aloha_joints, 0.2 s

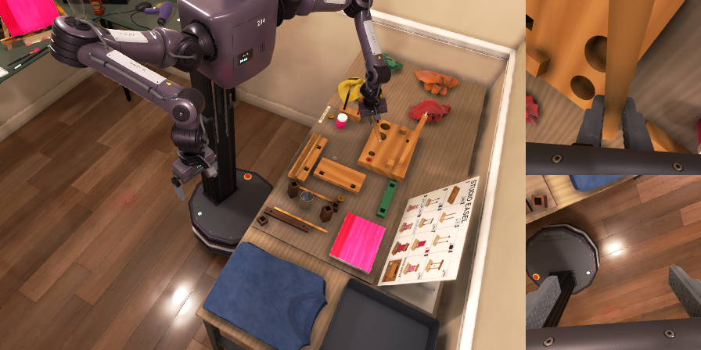R joints 13 119 -20 130 -68 18 125, 321 -400 1148, 0 0 -100, 0 -100 0, 110. L joints 71 67 -109 90 -54 -31 -114, 432 476 898, 14 37 -92, -69 -63 -36, 17. Torso joints 887. Base. Camera 865 -723 2000, -41 45 -80, 71 70 3
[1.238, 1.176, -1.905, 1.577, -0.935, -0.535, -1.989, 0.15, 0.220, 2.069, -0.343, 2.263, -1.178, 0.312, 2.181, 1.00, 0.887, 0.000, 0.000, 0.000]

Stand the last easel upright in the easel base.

[1.212, 1.319, -1.870, 1.675, -0.729, -0.535, -1.906, 0.00, 0.217, 2.067, -0.340, 2.262, -1.179, 0.311, 2.181, 1.00, 0.887, 0.000, 0.000, 0.000]
